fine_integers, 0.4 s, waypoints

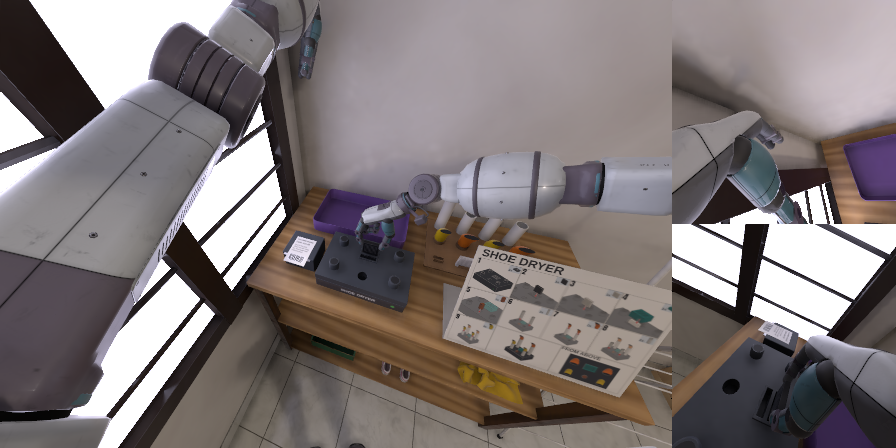R 600 -146 130, -14 6 -99, 40 91 0, 30, tips 22 23 153, 22 91 155, 8 55 78. L 924 47 549, -26 22 -94, -96 -4 26, 119, tips 21 14 152, 30 -130 154, 6 -130 154. Base. Camera 132 -4 712, 69 -3 -72, -5 -100 0
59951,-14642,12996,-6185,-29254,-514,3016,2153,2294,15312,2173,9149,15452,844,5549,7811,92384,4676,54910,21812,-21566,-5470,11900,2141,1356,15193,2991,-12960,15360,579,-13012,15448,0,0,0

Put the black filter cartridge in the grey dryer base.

59914,-14650,11330,-6191,-29264,-527,1510,2251,4043,15009,2370,7404,15141,844,5552,7800,92384,4653,54902,21813,-21567,-5469,11900,2141,1350,15194,2991,-12957,15361,579,-13008,15449,-4,-6,4
